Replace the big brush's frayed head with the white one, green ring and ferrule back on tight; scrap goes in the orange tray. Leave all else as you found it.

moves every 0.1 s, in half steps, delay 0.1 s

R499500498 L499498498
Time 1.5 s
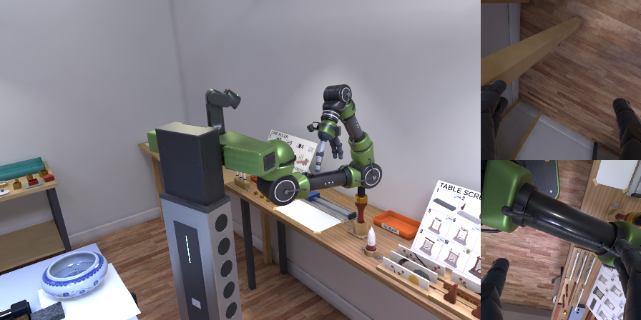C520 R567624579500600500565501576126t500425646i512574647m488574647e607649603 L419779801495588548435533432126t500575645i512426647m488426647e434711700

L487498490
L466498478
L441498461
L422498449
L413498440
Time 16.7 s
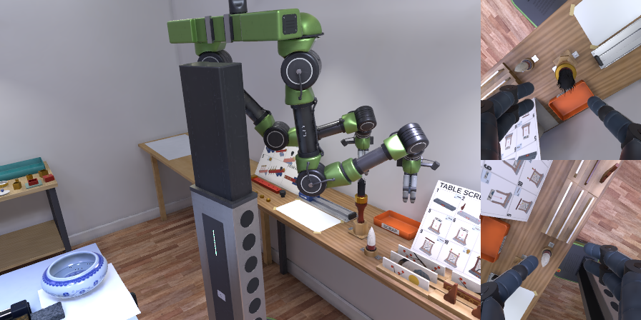C520 R634654560500600500459500409055t500463646i512536646m488536646e551633564 L612653627499600497516504599066t500542645i512459646m488459646e528613633

hold
hold
hold
hold
hold
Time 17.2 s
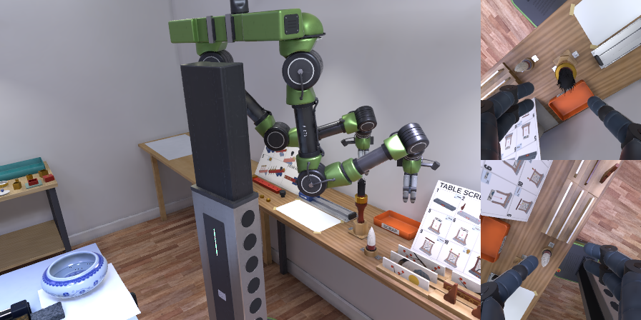C520 R633653560500600500459500409055t500463646i512536646m488536646e550633564 L612653627500600497517504599066t500542645i512459646m488459646e527614633

L501514504498510501500t500499500
L498530507496520501500
L493548510494532502500t500495500i500503500m500503500
L494556512493538500500t500497500
L496560511494544502500t500495500i500504500m500504500
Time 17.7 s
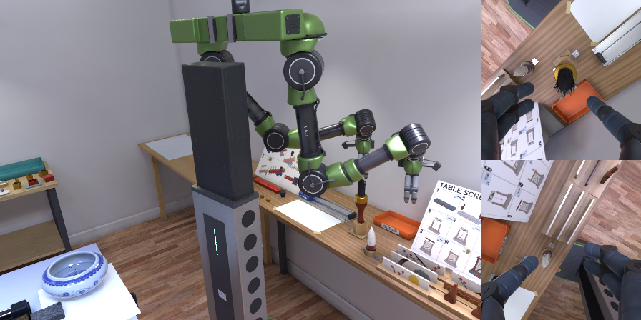C520 R634654560500600500459500409055t500463646i512536646m488536646e551633564 L613658628498600495527506596063t500540645i512460646m488460646e526615634

R496498501 L498560507496546501500t500499500i500502500m500502500
L498560501497546500500
L498560501499546498500t500499500
L497560500500546497500t500500501i500501500m500501500
L496556501502544499500t500499500
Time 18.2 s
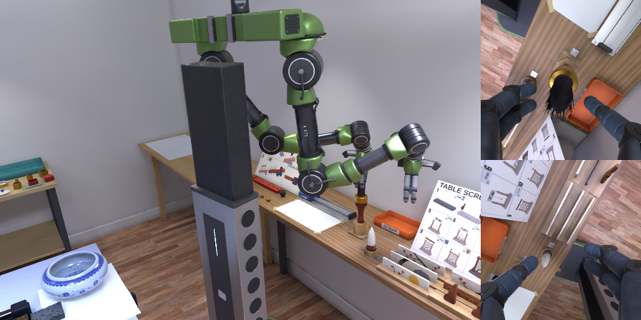C520 R634654560500600500459500409055t500463646i512536646m488536646e550633564 L613671629495600493556509583058t500537645i512462646m488462646e522618637

L496548501500540497500m500502500
L496540501499536498500i500501500m500501500
L496536501499526498500
L497534500
L498532501
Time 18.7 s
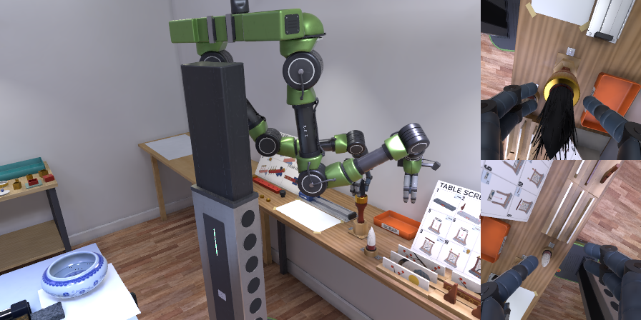C520 R634653560500600500459500409055t500463646i512536646m488536646e550633564 L612680629494600495575508566056t500537645i512463646m488464646e518621638

L497530500t500496500i500504500m500504500
L497522500t500495500i500511500m500510500
L497512500i500510500m500510500
Lt500495500i500505500m500505500
Lt500495499i500502499
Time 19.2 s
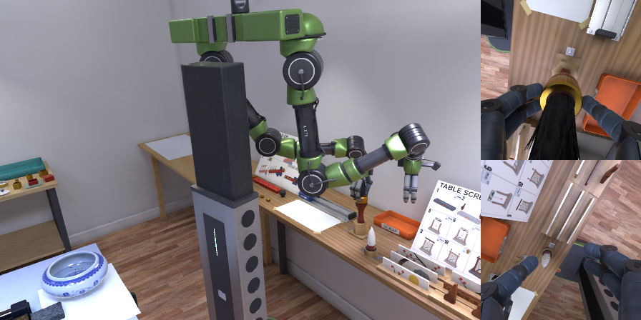C520 R634653560500600500459500409055t500463646i512536646m488536646e550633564 L612685629494600495576508565046t500533645i512470647m488470647e518621638

Lt500484496i500510497m500510497
Lt500475492i500519495m500519495
Lt500473490i500522493m500522493
Lt500473491i500523494m500522494
L497500500500490500500
L497500500500470500500m500523493
L496502501500438500500
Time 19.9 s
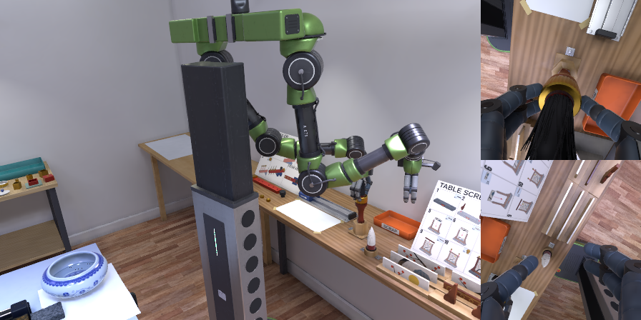C520 R634654560500600500459500409055t500463646i512536646m488536646e550633564 L612685629494600495575508566043t500530644i512470646m488470646e518621638

L496502501500404500500
L496502501500378500500
L496502501501364502500
L496502501501360502500
L494500499501360502500
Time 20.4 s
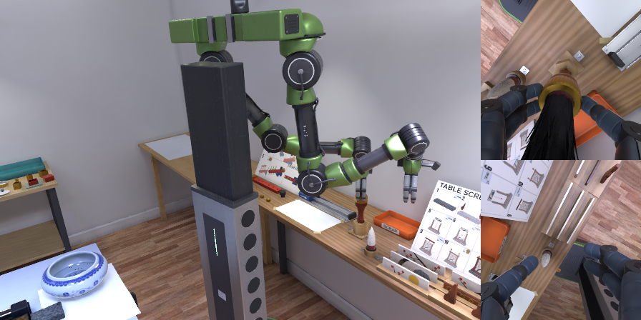C520 R633653560500600500459500409055t500463646i512536646m488536646e550633564 L612685629498600491523509597042t500530644i512471646m488471646e526615636

L494502499501360502500
L494502499501360502500
L494502499501358502500
L494500499501358502500
L494500499498358501500
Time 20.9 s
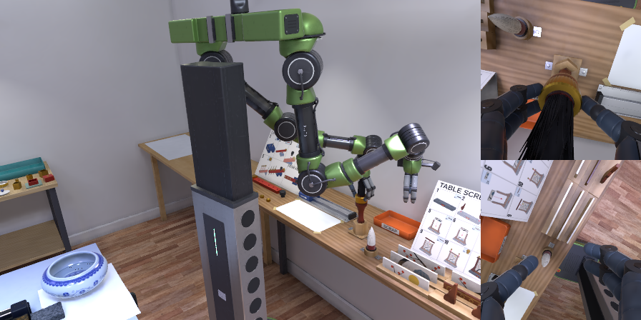C520 R633653560500600500459500409055t500463646i512536646m488536646e550633564 L612685629506600494434509574042t500530644i512471646m488471646e539604635

L494500499498360501500
L496500498498360501500
L496502498498360501500
L496502498498358501500
L496502498497358500500
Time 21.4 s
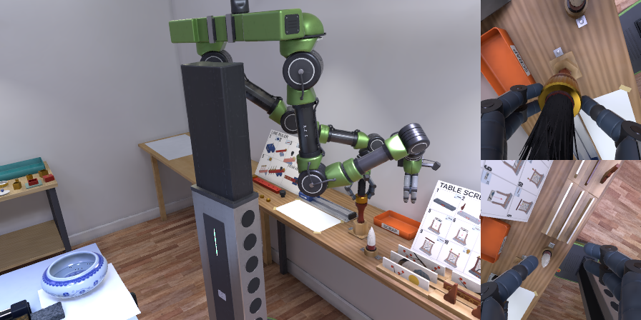C520 R634653560500600500459500409055t500463646i512536646m488536646e550633564 L612685628508600502401508488042t500530644i512471646m488471646e544599639

L496502498497358500500
L499502498497360500500
L499502498497360500500
L499502498499358498500
L497502500499358498500
